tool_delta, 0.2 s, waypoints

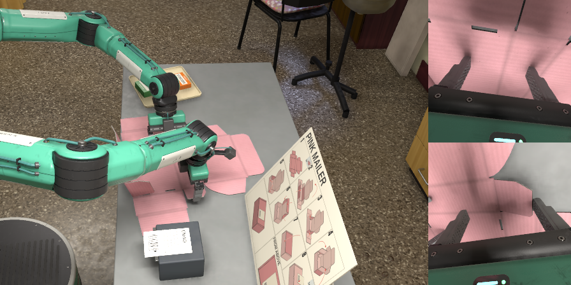R -13 998 969, -7 97 22, 26 23 -94, 104. L -92 1029 1131, 8 94 -34, 97 0 23, 90. Base. Camera 1847, 3 66 75, 100 -5 0

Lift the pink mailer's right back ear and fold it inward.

R499491485515500500499 L499499504500499500500 B500500500
